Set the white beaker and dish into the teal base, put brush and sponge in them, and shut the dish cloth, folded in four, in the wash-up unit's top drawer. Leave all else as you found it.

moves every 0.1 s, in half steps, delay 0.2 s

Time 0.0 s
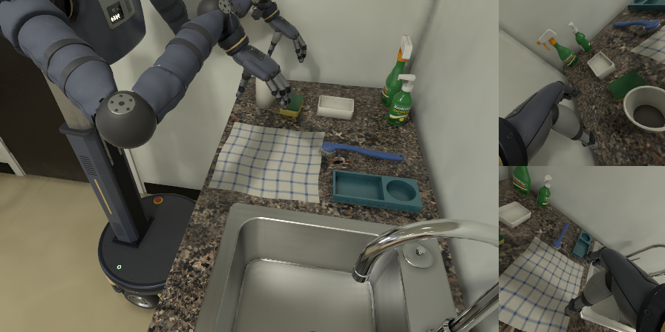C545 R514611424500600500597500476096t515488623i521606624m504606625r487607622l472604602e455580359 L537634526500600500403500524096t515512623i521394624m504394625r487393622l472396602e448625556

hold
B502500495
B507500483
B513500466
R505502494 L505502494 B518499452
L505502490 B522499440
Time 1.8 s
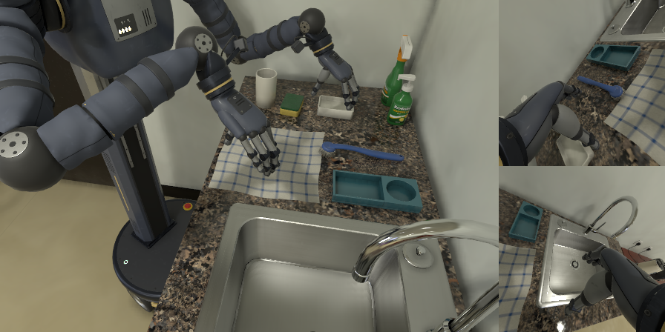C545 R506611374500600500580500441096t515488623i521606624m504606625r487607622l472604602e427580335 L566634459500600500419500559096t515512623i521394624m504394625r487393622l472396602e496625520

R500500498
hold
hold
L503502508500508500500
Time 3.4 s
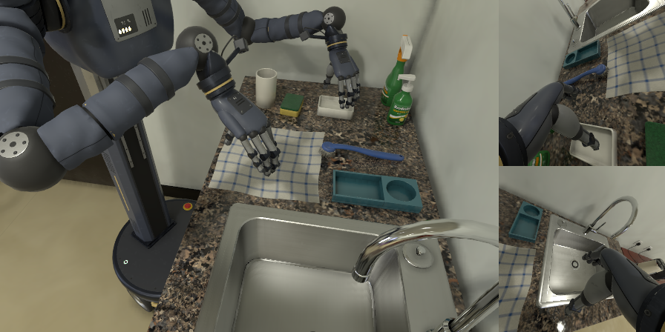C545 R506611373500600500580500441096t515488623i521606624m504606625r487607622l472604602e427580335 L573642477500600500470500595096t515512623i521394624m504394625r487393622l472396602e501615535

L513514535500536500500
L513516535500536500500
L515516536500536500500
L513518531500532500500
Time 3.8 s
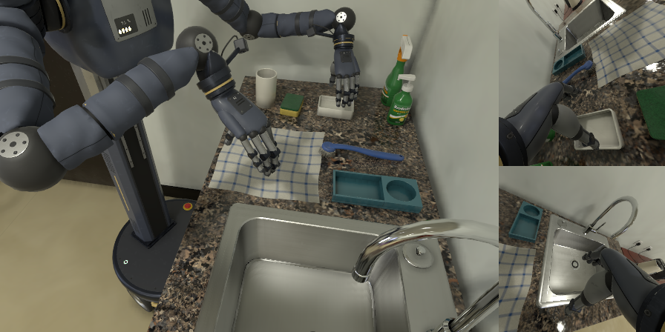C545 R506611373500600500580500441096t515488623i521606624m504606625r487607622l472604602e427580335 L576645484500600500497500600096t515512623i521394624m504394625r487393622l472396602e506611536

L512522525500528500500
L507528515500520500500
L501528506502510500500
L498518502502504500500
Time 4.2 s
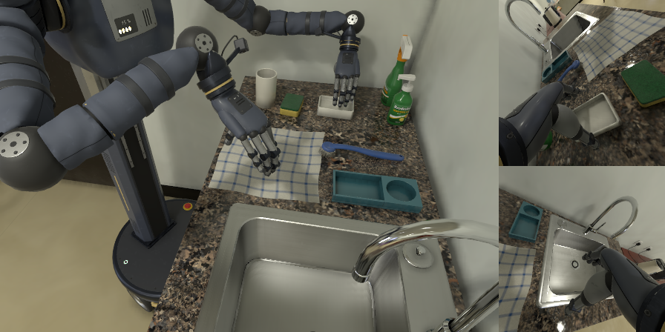C545 R506611373500600500580500441096t515488623i521606624m504606625r487607622l472604602e427580335 L579650491500600499520501598096t515512623i521394624m504394625r487393622l472396602e512607535

hold
L500500500
hold
L500502500t500496501i500504501m500504500r500504500l500503502
L498514498m500505500r500505500
L498526496i500506501m500505500r500505500l500503502
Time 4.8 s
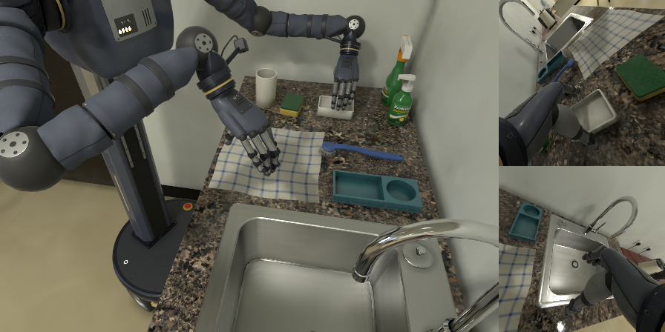C545 R506611373500600500580500441096t515488623i521606624m504606625r487607622l472604602e427580335 L579653491500600500523500597096t515512623i521394624m504394625r487393622l472396602e513606534

L498528496t500493500i500506500m500505500r500505500l500504502
L498522496500498500500t500494500i500505500m500505500r500505500
Lt500495500i500504500m500505500r500505500l500503501
Lt500495500i500505500m500505500r500505500l500501501
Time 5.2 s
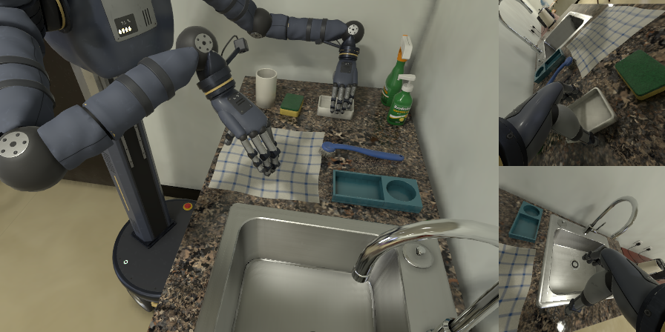C545 R506611373500600500580500441096t515488623i521606624m504606625r487607622l472604602e427580335 L579657491500600500523500597091t515507624i521402626m504400625r488399622l472400604e513608532

L500500500t500494500i500505500m500505500r500505500
Lt500494500i500499500m500505500r500505500l501506503
Lt500498500i500501500m500501500r500506500l500501501
Lt500492501i500505501m500501500r500501500l500506503
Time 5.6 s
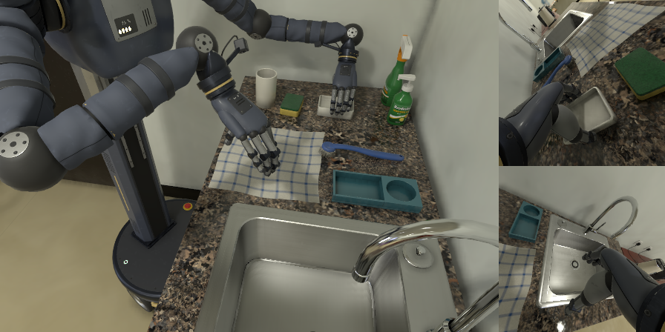C545 R506611373500600500580500441096t515488623i521606624m504606625r487607622l472604602e427580335 L579659490500600500522500598079t515500624i521407625m504406625r488406621l472402606e512608532

Lt500484501i500509501m500503500r500502500
Lt500479500i500510500m500505500r500502500
Li500509500
hold
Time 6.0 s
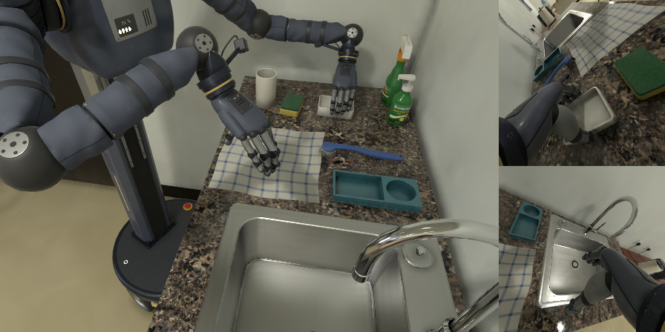C545 R506611373500600500580500441096t515488623i521606624m504606625r487607622l472604602e427580335 L579659490500600500522500598077t516499624i521407626m504406625r487407621l472408608e512608532

Lr500503500
Li500510501
L498496500
L498478500
L500456496
L500440480
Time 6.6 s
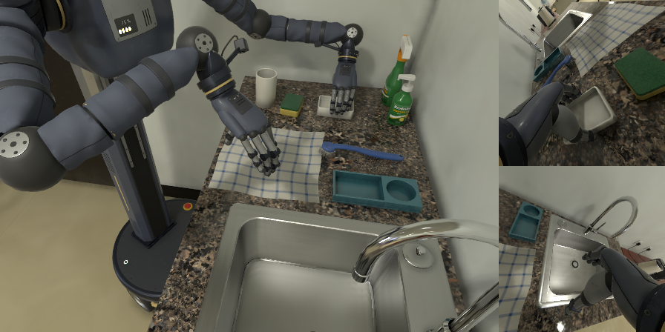C545 R506611373500600500580500441096t515488623i521606624m504606625r487607622l472604602e427580335 L579659490500600500522500598076t516498624i521407625m504407625r487407621l472409609e512608532

L498434458
L498438434
L498446413500498500500
L498456401
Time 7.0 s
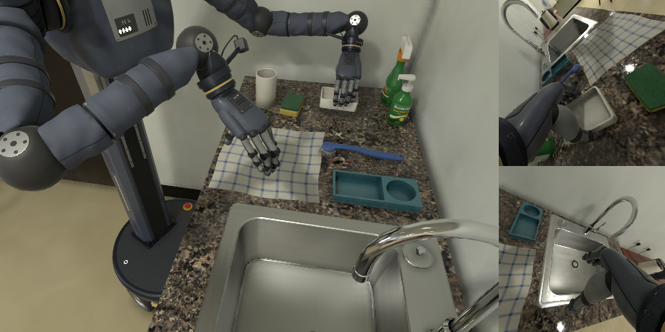C545 R506611373500600500580500441096t515488623i521606624m504606625r487607622l472604602e427580335 L579646484500600500522500598076t516498624i521407625m504407625r487407621l472410609e514606533

L498466397
L498474397498498500500
L498482395t499482500r501504501
L496488393
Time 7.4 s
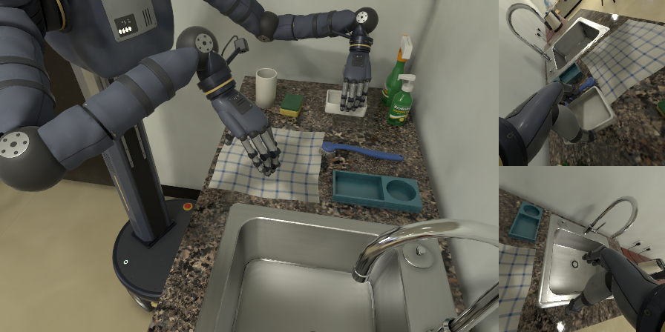C545 R506611373500600500580500441096t515488623i521606624m504606625r487607622l472604602e427580335 L578637462500600501521500598076t516498624i521407625m504407625r487407621l472410609e519607523

L496494393500498500500
L498498393r500503500
L498500393
L496504395498498498500
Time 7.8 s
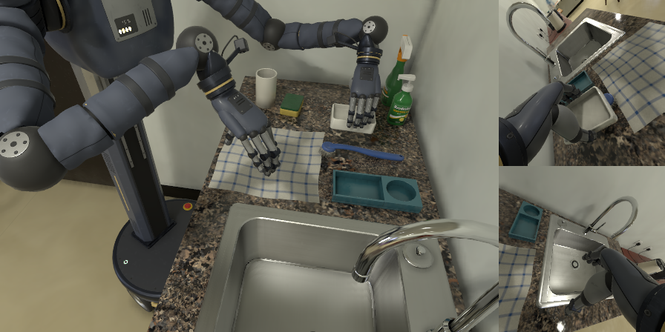C545 R506611373500600500580500441096t515488623i521606624m504606625r487607622l472604602e427580335 L578636439499600500519500598076t516498624i521407625m504407625r488407622l472410609e524607507

L496512395
L496520397
L497528403500498500500
L498536415
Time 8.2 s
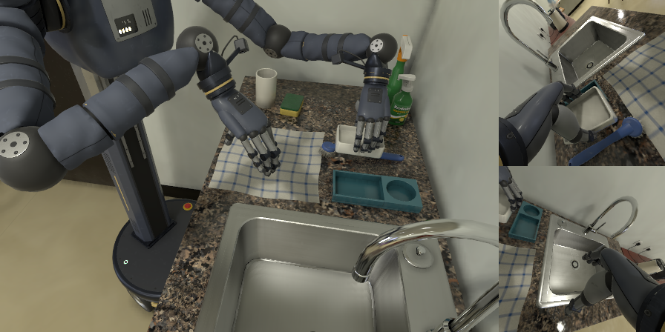C545 R506611373500600500580500441096t515488623i521606624m504606625r487607622l472604602e427580335 L578638416500600500518500598076t515498624i521407625m504407625r488406622l472410609e526605490

L499538432
L498536460
L499530486
L500518500498498498500
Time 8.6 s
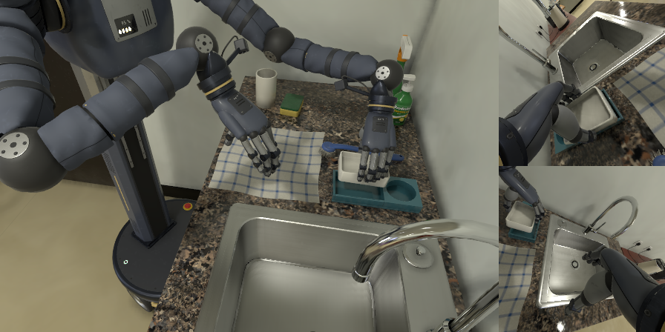C545 R506611373500600500580500441096t515488623i521606624m504606625r487607622l472604602e427580335 L577646399499600501518499598076t515498624i521407625m504406625r488406622l472410609e526600474

hold
hold
hold
L496506496498500498500
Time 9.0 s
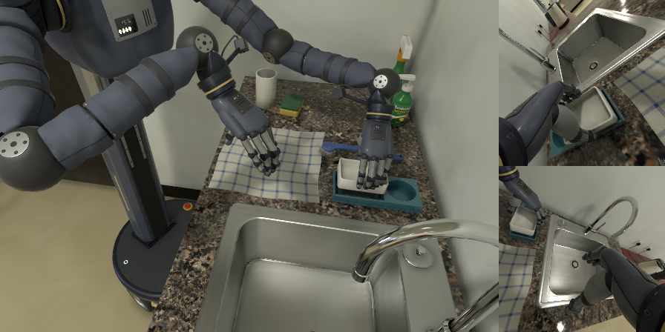C545 R507611373500600500580500441096t515488623i521606624m504606625r487607622l472604602e427580335 L577649398500600500517500599076t515498624i521407625m504407625r488406622l472410609e525600472

L497514492496500496500
L497518494
L498518500
L500520502
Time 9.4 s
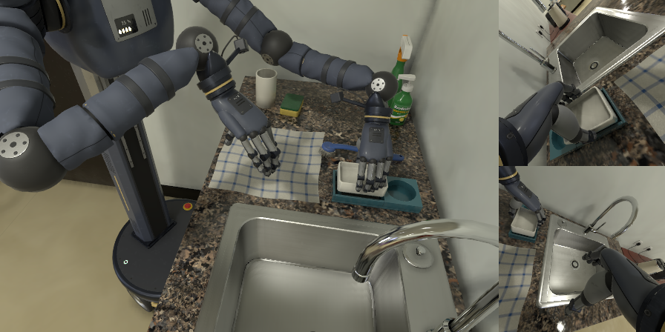C545 R506611373500600500580500441096t515488623i521606624m504606625r487607622l472604602e427580335 L577652397502600499517501599076t515498624i521407625m504407625r488406622l472410609e524602472

L500520500
L498512500
hold
L500498500
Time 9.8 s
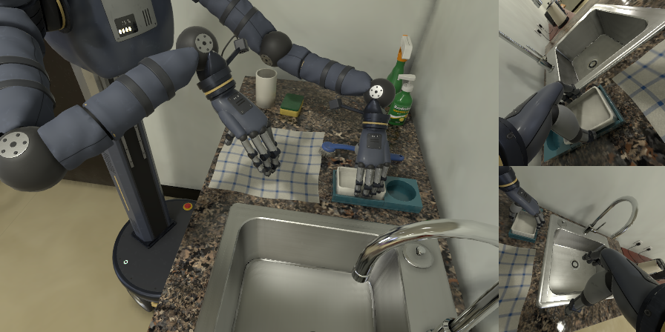C545 R506611373500600500580500441096t515488623i521606624m504606625r487607622l472604602e427580335 L577656397502600499517501599076t515498624i521407625m504406625r488406622l472410609e523602471

hold
hold
Lt499486500i499507500m500504500r500502500
Lt500495500i500502500m500501500r500501500
Lt500501500i500499500m500499500r500499500l500499500
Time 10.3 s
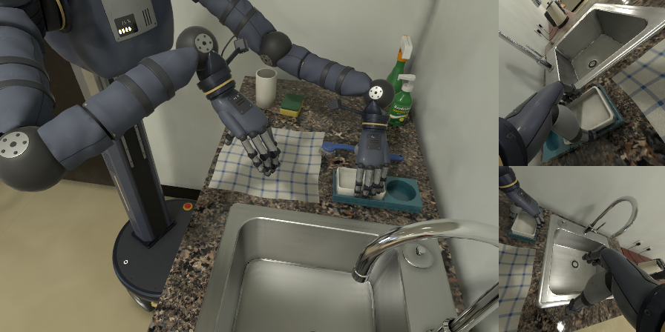C545 R506611373500600500580500441096t515488623i521606624m504606625r487607622l472604602e427580335 L577656397502600499517501599076t515498624i521407625m504406625r488406622l472410609e523602471

Lt500502500i500498500m500498500r500498500l500498499
Lt500503500i500497500m500497500r500496500l500497499
Lt500504500i500496500m500496500r500495500l500496498
Lt500509500i500492500m500492500r500492500l499488494
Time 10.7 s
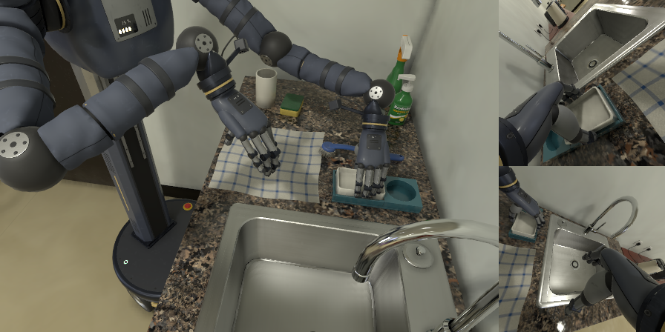C545 R506611373500600500580500441096t515488623i521606624m504606625r487607622l472604602e427580335 L577656397502600498517501599080t515500624i521405625m504405625r487405622l472408608e523602471

hold
Ll500491496
hold
hold
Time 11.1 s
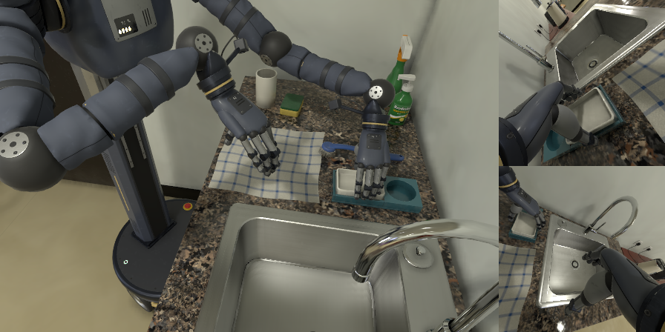C545 R506611373500600500580500441096t515488623i521606624m504606625r487607622l472604602e427580335 L577656397502600498517501599096t515509624i521397625m504398625r487397622l472402606e524602471

hold
L500478500500498500500t500502499i500497499m500497500r500497500l500498499
L500452502
L502432518500496504500i500498499
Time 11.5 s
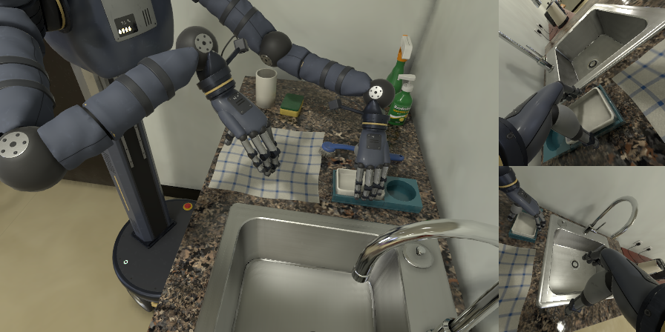C545 R506611373500600500580500441096t515488623i521606624m504606625r487607622l472604602e427580335 L577656397502600498517501599096t515510624i521397625m504397625r487396622l472397603e523602471

L504424537499492506500
L508428561499488506500t500501500
L510438579499484508500
L505448591499484510500
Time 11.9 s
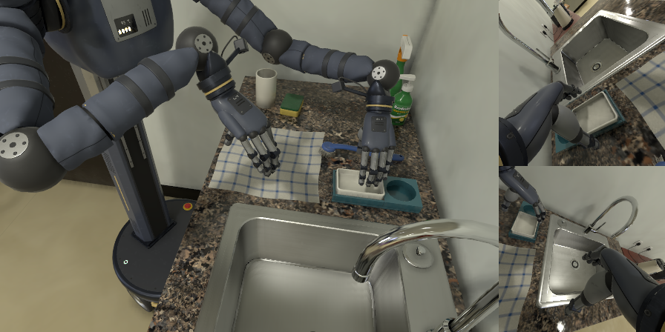C545 R506611373500600500580500441096t515488623i521606624m504606625r487607622l472604602e427580335 L578643400500600498513502599096t515512623i521395624m504394625r487393622l472396602e525602476

L495456596499484512500
L482466599499482512500e484526577
L472472598499482510500e474528578
L464478597499482510500
